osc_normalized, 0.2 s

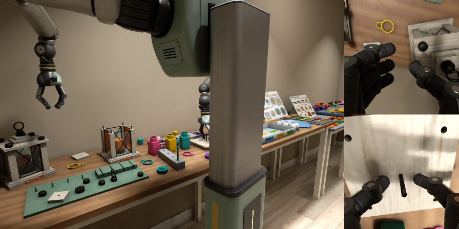R 335 -412 50, -9 2 -100, -99 13 9, 30, tips 0 -25 145, 23 101 131, 0 23 146, -23 101 131. L 577 374 321, 0 0 -100, 3 100 0, 18, tips 0 19 145, 23 -17 146, 0 -17 147, -23 -17 147. Base. Camera -416 543 426, 74 -65 -18, -66 -75 -2

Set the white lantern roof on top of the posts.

[0.000, 0.000, 0.000, 0.000, 0.000, 0.000, 0.69, 0.000, 0.024, 0.000, 0.000, 0.000, 0.000, 0.000, -0.022, 0.000, 0.000, 0.000, 0.000, 0.000, 0.000, 0.000, 0.000, 0.000, 0.000, 0.72, 0.000, 0.000, 0.000, 0.000, 0.000, 0.000, 0.000, 0.000, 0.000, 0.000, 0.000, 0.000, 0.000, 0.000, 0.000]
